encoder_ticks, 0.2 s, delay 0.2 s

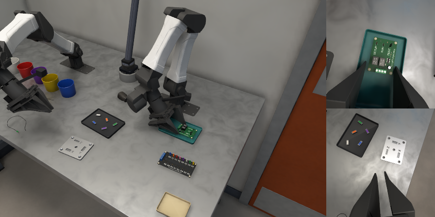R joints 22 47 48 80 58 79, 446 -2 976, -14 52 -84, 83 53 18, 16. L joints 16 -15 154 52 120 -68, 191 387 868, -2 53 -85, 100 4 0, 58. Camera 800 672 1549, -65 -38 -66, -52 86 1
2304,2585,2599,2956,2702,2942,16,2233,1881,3805,2635,3412,1270,58

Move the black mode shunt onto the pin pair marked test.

2304,2585,2599,2956,2702,2942,16,2233,1807,3714,2797,3412,1267,58
